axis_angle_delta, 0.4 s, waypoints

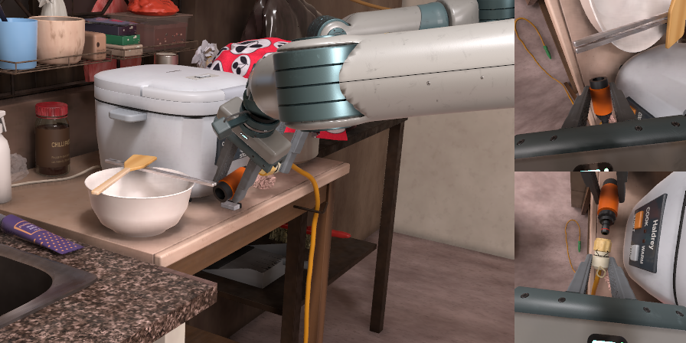R 790 -111 72, 24 24 -94, 97 -10 23, 32. L 808 27 53, 48 -33 -81, 86 0 51, 38. Camera 112 1138 457, 48 -83 -27, -86 -51 5

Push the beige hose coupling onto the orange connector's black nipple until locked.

right position: 0.0 0.0 0.1; gripper: 0.0
left position: -0.1 -1.4 -0.3; rotation: -1.00 0.07 -0.01 0.5; gripper: 2.8
